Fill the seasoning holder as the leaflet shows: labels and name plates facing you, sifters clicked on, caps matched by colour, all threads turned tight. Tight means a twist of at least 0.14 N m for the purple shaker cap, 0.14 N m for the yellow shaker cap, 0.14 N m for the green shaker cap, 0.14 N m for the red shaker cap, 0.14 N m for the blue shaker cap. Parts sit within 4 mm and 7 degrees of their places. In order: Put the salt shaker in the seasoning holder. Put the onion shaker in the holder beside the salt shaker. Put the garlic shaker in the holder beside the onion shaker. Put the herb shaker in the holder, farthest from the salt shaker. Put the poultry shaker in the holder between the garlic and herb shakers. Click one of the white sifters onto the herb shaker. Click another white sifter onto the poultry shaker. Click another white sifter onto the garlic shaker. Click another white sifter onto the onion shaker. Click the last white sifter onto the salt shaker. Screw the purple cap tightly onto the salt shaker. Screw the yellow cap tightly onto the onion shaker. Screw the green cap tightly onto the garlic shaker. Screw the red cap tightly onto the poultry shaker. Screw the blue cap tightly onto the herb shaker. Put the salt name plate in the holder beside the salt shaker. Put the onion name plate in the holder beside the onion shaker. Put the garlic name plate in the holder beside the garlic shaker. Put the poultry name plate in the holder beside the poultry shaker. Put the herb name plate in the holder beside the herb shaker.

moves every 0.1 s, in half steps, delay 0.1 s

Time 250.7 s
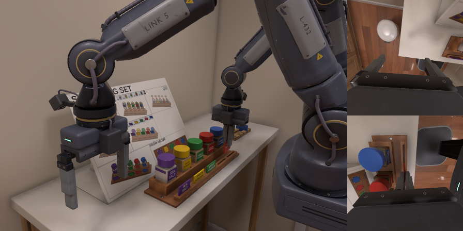C517 R549590458501600501584500446003e596470440 L472571358500600500553500585110e536470374

R485526483
R495516497
R502508501
hold
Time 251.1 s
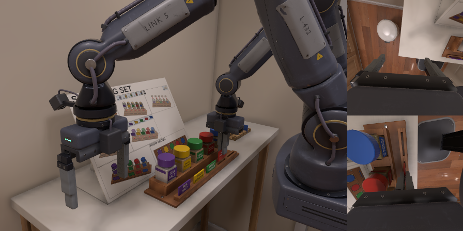C517 R546595455500600500582500442003e591474436 L472571359500600500553500585110e536469374

hold
R502500501
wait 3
R504500501
R504502501
